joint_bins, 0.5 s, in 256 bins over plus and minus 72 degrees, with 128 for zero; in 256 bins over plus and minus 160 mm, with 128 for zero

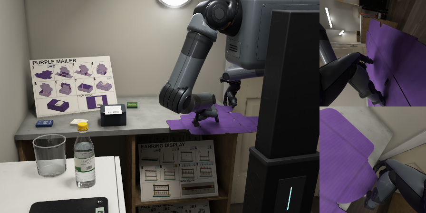R joints 39 15 -38 46 27 -63 35, 619 -186 848, -41 -2 -91, 91 -12 -41, 33, tips 17 12 111, 27 80 112, 6 44 75, -13 40 67. L joints -10 29 -44 105 33 -19 -78, 435 49 868, 72 -9 -69, 5 100 -8, 72, tips 16 13 121, 29 -106 123, 6 -44 75, -13 -40 67. Torso joints 847. Base. Camera -966 691 1457, 91 -26 -33, -27 -96 2

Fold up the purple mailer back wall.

120 132 129 144 123 121 132 89 128 128 128 128 128 128 128 128 128 128 128 128 128 128 128 128 128 128 128 181 129 127 128 128 129 128 128 128 128 128 128 128 128 128 128 128
